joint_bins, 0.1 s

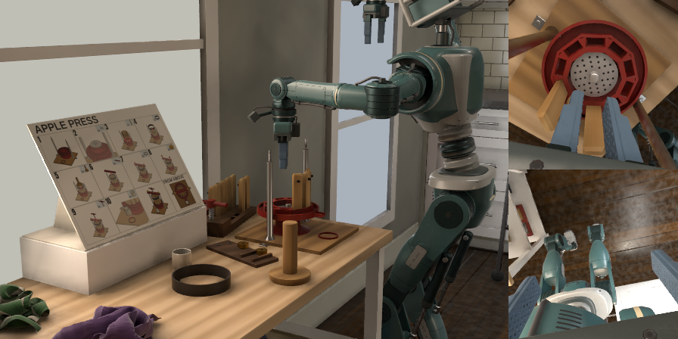R joints 156 38 -110 101 -37 104 -120, 313 -161 523, 0 0 -100, 0 -100 0, 110. L joints 102 101 -101 113 -92 92 36, 311 493 204, 0 0 -100, 40 -91 0, 21. Torso joints 420. Base. Camera -605 2162 601, 51 -84 -21, -86 -52 0

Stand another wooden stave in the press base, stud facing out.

128 128 128 128 128 128 128 255 125 118 128 123 128 124 107 55 128 128 128 128
